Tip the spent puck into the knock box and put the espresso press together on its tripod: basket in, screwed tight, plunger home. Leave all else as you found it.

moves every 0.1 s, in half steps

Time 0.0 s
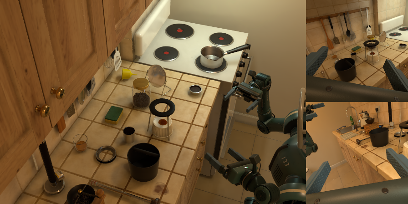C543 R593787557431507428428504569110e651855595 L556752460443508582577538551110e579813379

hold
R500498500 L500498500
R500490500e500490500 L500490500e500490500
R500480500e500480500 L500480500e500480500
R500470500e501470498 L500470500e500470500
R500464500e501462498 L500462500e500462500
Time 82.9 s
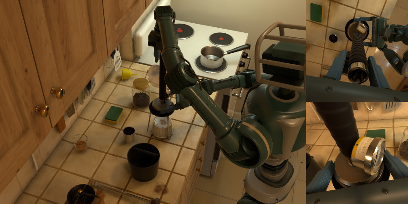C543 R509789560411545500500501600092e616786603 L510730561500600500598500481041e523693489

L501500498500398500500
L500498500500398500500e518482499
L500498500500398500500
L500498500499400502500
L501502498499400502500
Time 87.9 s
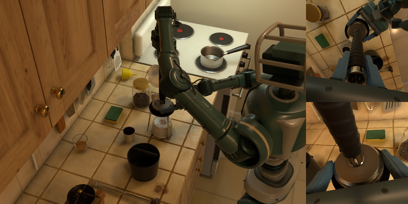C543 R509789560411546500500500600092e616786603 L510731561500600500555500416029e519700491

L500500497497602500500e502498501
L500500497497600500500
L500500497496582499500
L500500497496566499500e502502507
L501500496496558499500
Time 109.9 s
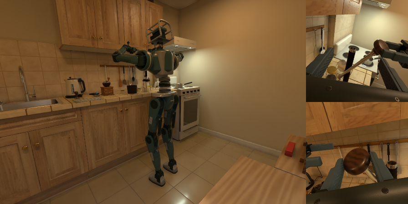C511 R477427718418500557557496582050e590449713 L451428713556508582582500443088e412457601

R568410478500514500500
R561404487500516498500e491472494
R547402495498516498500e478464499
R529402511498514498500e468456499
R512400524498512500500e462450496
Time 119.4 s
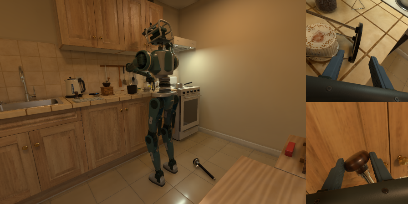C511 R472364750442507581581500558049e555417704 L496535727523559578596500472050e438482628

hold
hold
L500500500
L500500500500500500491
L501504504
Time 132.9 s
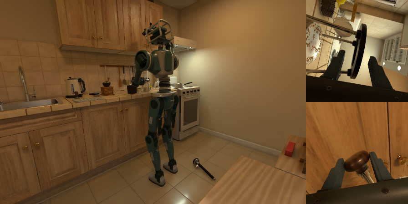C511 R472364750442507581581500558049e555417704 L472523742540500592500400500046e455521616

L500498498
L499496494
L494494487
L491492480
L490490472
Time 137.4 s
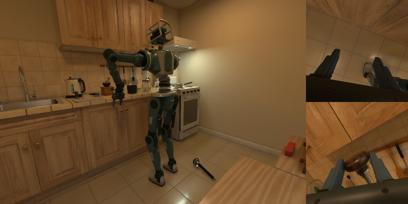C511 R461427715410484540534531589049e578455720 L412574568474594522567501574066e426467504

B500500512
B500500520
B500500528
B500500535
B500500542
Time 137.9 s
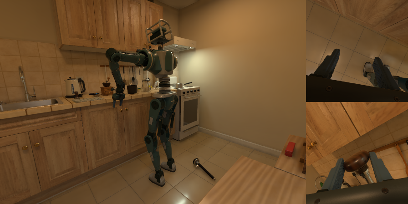C511 R451427709407483532526531591049e567455724 L415574558473594520560501580066e434467496

B500500548
B500500553
B500500558
B500500564
B500500569
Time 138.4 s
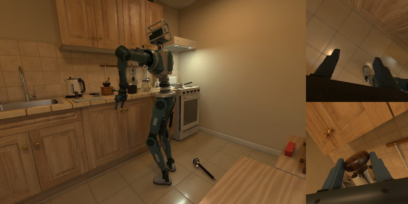C511 R429427691402483512507531595049e540455730 L425574536469594514543501591066e457467479

R500498498 B500500573
B500500575
B500500579
B500500581
B500500582
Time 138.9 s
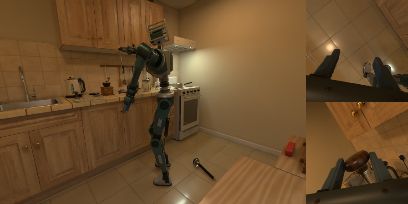C511 R408426663402483486482531593049e501455728 L444574512466594505518501598066e494467465

B500500583
B500500583
B500500582
B500500581
B500500580
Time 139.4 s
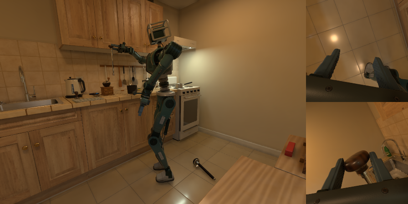C511 R392426619413483454451531582049e461455714 L478574490467594494483501599066e537467462

B500500576
B500500573
B500500569
B500500565
B500500560
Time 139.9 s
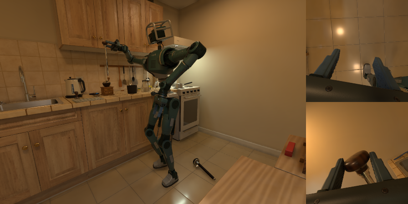C511 R391426582428483432431531565049e431455692 L509574481470594485457501590066e573467470

B500500555
B500500549
B500500542
B500500535
B500500529
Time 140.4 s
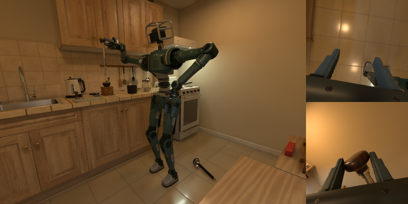C511 R396426558442483421420531552049e416455674 L529574480473594480442501581066e595467480

B500500522
B500500514
B500500507
hold
hold
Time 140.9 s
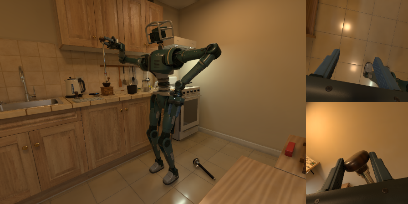C511 R398426552446484418418531548049e412455669 L535574480474594478438501578066e600467484

hold
B500500503
B501501509
B502503517
B502505525
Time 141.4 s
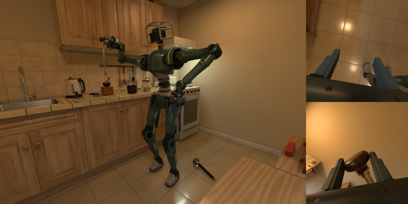C511 R399426548448483416417531546049e410455665 L538573480474594478436501577066e603467485

B503506533
B504506540
B505507547
B505509553
B505510559
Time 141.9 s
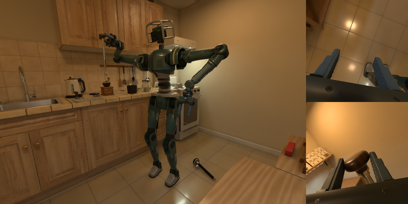C511 R409427524462483409410531532049e402455641 L557573479478594474424501565066e621467495

B506511564
B506512569
B506512573
B507512576
B507513579
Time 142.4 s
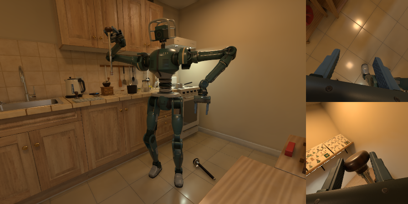C511 R434426489487483402405531507049e396455600 L589574485486594469410501543066e646467517

B507514581
B507514582
B507514582
B507514581
B507513580
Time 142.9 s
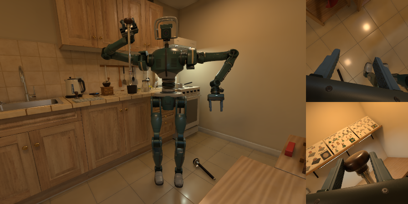C511 R474426458518483403407531478049e404455552 L623574502496594466401501513066e667467550

B507513579
B507512576
B507512572
B506511568
B506511563
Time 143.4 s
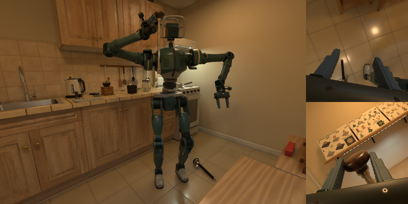C511 R517427442545483412418531452049e423455512 L648574526506594466401501485066e677467584

B505510557
B505508551
B504507544
B503506537
B503505530
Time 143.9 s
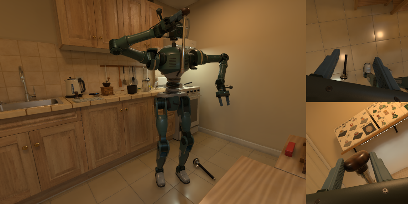C511 R547427438560484422428531438049e441455490 L660574544512594468406501467066e677467608

B502504523
B502502515
hold
hold
hold
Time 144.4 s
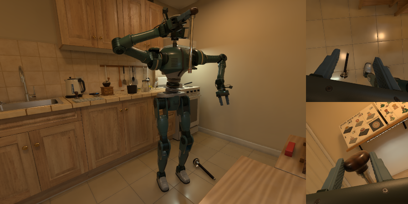C511 R555427438564484425431531435049e447455484 L662574550513594469407501462066e677467613

hold
hold
hold
hold
R500500500
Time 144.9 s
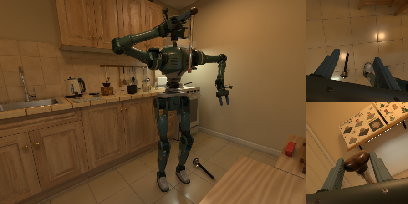C511 R555426438564484425431531435049e447455485 L662574550513594469407501462066e677467613

R500504500 L500504500
R500510500e500510500 L500512500e500512500
R500516502e500520500 L500520500e500520500
R500522502e502526500 L500524500e500524502
R500528500e502530500 L500528502e500528502
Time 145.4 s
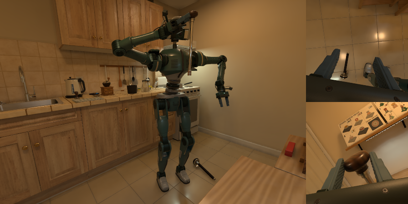C511 R555430438564484425431530435049e447458485 L662578550513594469407501462066e677471613

R500534500e500536498 L500534500e498534502
R500540500e500538500 L500542500e500540498
R500546500e500542500 L500548500e503546496
R502546500e500544500 L500548502e500546498
R500542500e500542500 L502542500e500542500
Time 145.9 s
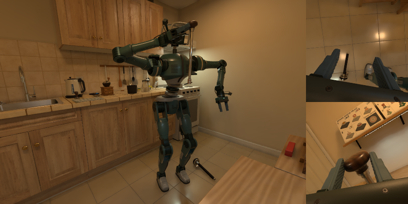C511 R555442438564483425431531435049e446469485 L662589550513594469407501462066e677483613

R500542502e500542500 L502542500e500542500
R500538502e500540500 L500540500e500540500
R500538500e500540500 L500540500e500540500
R500538500e500540500 L500540500e500540500
R500538500e500538500 L500538500e500538500
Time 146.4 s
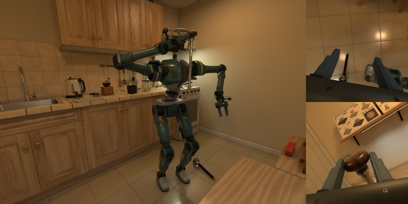C511 R555454438564483425431531435049e446481485 L662601550513594469407501462066e677494613

R500534500e500536500 L500536500e500536500
R500534500e502538500 L500536500e500536500
R502538502e502540498 L500540500e500540500
R502540502e500540498 L500540500e500540500
R500534500e500536500 L500534500e500536500
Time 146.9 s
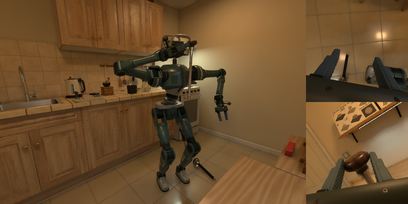C511 R555464438564483425431531435049e446491484 L662611549513594469407501462066e677505613

R498538500e500538502 L500538502e500538500
R500538500e500540500 L500540500e500540500
R500538500e500540500 L500540500e498542502
R500538500e500540500 L500538500e500540500
R500538502e500540500 L500538500e500538500
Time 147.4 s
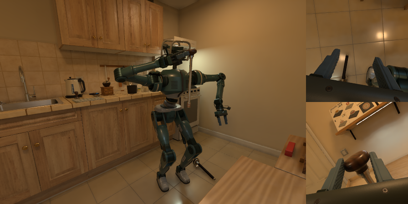C511 R555475438564483425431531435049e446502485 L662622549514594469407501462066e677515613

R500540500e500542500 L500544502e500542498
R502540500e500542498 L500542500e500542500
R500538500e500540498 L500540500e500540500
R500534502e500534500 L500534498e500536500
R500530500e500532500 L500532500e500532500
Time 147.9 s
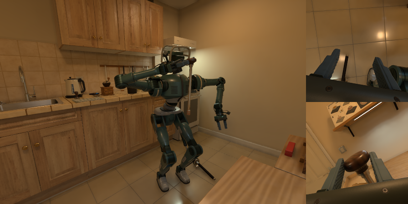C511 R555486438564484425431531435049e446513485 L662633549514594469407501462066e677526613

R500532500e500534500 L500534502e500534500
R500532500e500534500 L500534500e500534500
R500534500e500534500 L500534500e500534500
R500534500e500534500 L500536502e500536500
R500532502e500534500 L500534500e500534500
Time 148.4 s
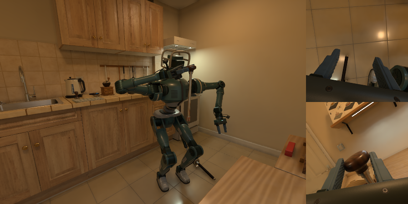C511 R555495438564483425431531435049e446522485 L662642550513594469407501462066e677535613

R500532502e500534500 L500532500e500534500
R500532500e500534500 L500534500e500534500
R500532500e500534500 L500534500e500534500
R500532500e502534500 L500534500e500534500
R500536500e500538500 L500538500e500538500
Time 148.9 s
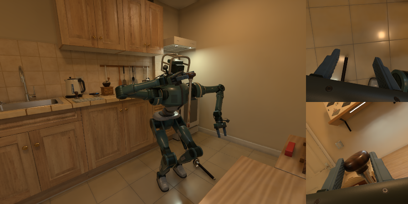C511 R555504438564483425431531435049e446532485 L662651550513594469407501462066e677545613

R500538500e500538500 L500538500e500538500
R500536500e500538500 L500536500e500536500
R500534500e502538500 L500536500e500536500
R500538500e502542500 L500542500e500542500
R502544500e500544500 L500544500e500546500
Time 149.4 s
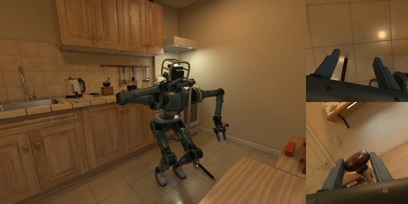C511 R555515438564484425431531435049e446542485 L662662550513594469407501462066e677556613

R500542502e500544500 L500544500e500544502
R500536502e500542500 L500538500e500540502
R500530500e502538498 L500532500e497534504
R500524500e502530498 L500526500e500526502
R500518500e500520500 L500518500e500518500
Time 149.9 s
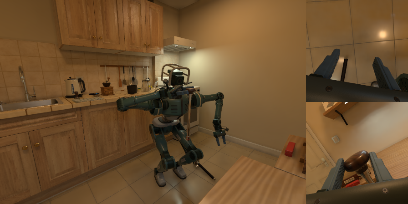C511 R555524438564484425431531435049e447553484 L662671550514594469407501462066e677566613

R500512500e500512500 L500512500e500512500
hold
L500502500
hold
hold
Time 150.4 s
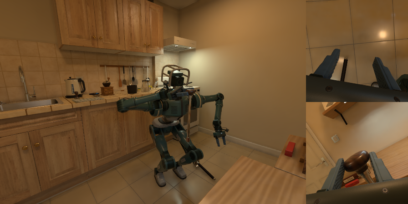C511 R555526438564483425431531435049e447554484 L662673549514594469407501462066e677567613

R498502500 L500504500
R498512500e500514500 L500514500e500514500
R500528500e500528500 L500530500e500530500
R502544500e500540500 L500544500e500542498
R502548500e500546500 L500550502e501548496
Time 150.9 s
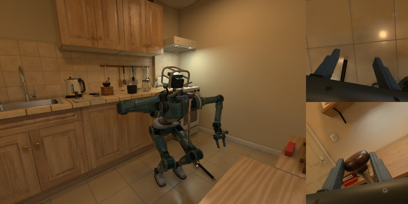C511 R555533438564483425431530435049e447560485 L662680550513594469407501462066e677573613

R500548500e500546500 L500548500e500548498
R500542502e500544500 L500542498e500544500
R500540502e500542500 L500542500e500542500
R500538500e500540500 L500540502e500540500
R500528500e502536500 L500530500e497532504
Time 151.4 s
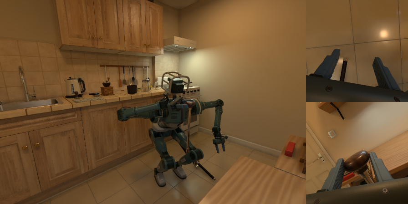C511 R555545438564484425431531435049e446572485 L662692550513594469407501462066e677585613

R500512500e502520500 L500514500
Re500506500
hold
hold
L500502500
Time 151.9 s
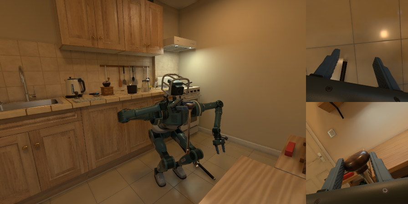C511 R555546438564483425431530435049e447574485 L662693550514594469407501462066e677587613

hold
L500504498
L501510492500504500500
L503522482500510498500
L504534474500514498500
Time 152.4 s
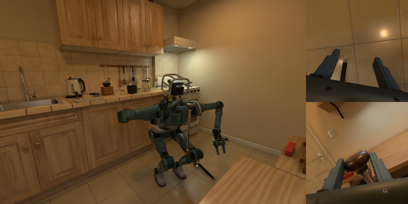C511 R555546438564484425431531435049e447574485 L662696548513594468406501465066e677590612

L503546468500516498500
L502556464500516498500e501566480
L500566462500516498500e494580485
L497578469500512500500e485588492
L496584477500510500500e474594498
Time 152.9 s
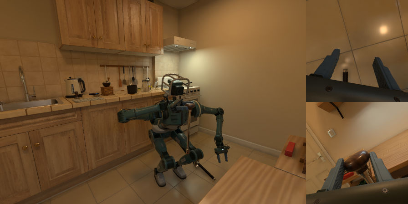C511 R555546438564484425431531435049e447574485 L663713538509594467402502479066e677609607

L497594495504506503500e460598510
L497600518508498503500e446598522
L497602544510494504500e436590532
L494604574514490504500e427578541
L492602602515486504500e420566548
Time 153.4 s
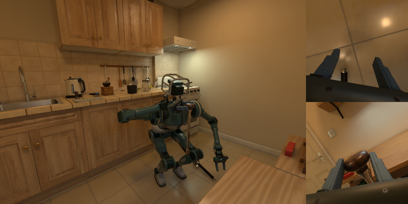C511 R555546438564484425431530435049e447574485 L661740546506597475403500478066e661634614

L486596625519484507500e415552551
L479584643521482507500e417540552
L473568644521484505500e424526547
L471554635519486505500e433518540
L471540617515488504500e444510532
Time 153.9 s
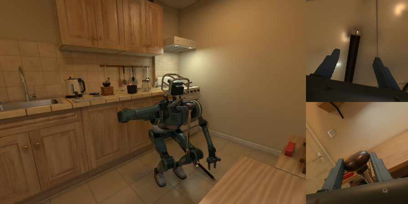C511 R555546438564484425431530435049e447574485 L655761583501600494407499463066e640644627

L476526587512490502500e460506522
L486512550508494501500e478502513
L495504519e491502505
hold
hold
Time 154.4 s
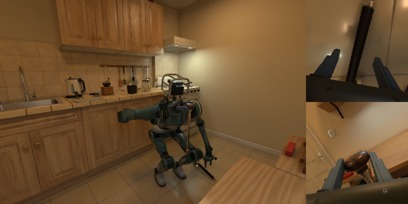C511 R555546438564484425431531435049e447574485 L651764596500600500409500459066e635644630

hold
hold
hold
L500502498
hold
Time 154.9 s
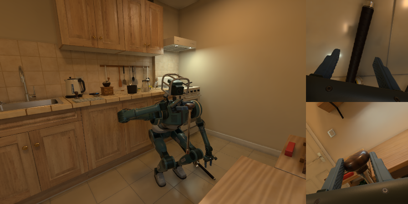C511 R555546438564484425431531435049e447574485 L652765596500600500409500459066e635645630

L500500498
hold
hold
L500508500500500500495
L498520500500500500490
